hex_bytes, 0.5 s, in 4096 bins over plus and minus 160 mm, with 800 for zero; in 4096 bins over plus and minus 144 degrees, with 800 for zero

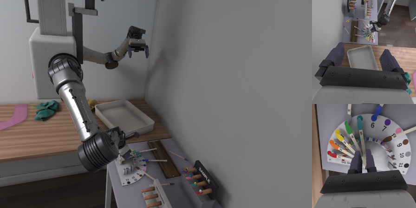R -55 757 862, 35 89 28, 63 -1 -77, 14. L -60 308 1252, 26 60 -76, -95 4 -30, 94. Base. Camera 1614, 6 45 89, 99 -14 0

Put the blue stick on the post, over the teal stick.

A9791D72B7B37E55A4CF2800800800800800800000800800800
